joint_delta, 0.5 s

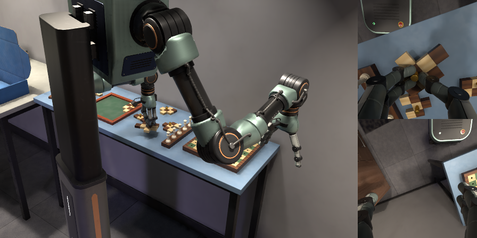R joints 6 31 106 33 -110 -81, 435 -371 235, 0 0 -100, 0 100 0, 126, tips 0 -75 146, 12 74 147, -12 74 147. L joints -19 7 108 6 -88 -89, 311 268 70, 1 0 -100, 2 100 0, 2, tips 0 9 145, 12 -11 146, -12 -9 147. Torso joints 906. Base. Camera -429 -992 919, 51 70 -49, 82 -57 3

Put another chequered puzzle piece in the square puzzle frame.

L498504515504485503498t500497499i500502499m500501500 B500500500
